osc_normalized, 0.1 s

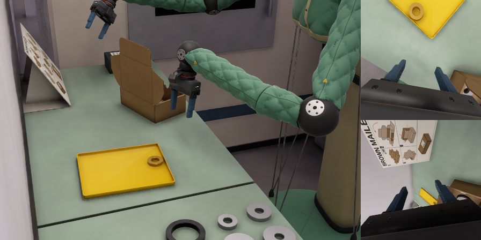R 956 -336 281, 45 57 -68, -60 -37 -71, 71. L 667 171 130, 15 9 -98, 54 -84 0, 76. Base. Camera 928 1638 875, -15 -87 -47, -99 17 1

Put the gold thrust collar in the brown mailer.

[0.000, 0.000, 0.000, 0.000, 0.000, 0.000, -0.30, 0.095, 0.103, -0.031, 0.001, 0.002, -0.024, -0.27, 0.000, 0.000, 0.000]
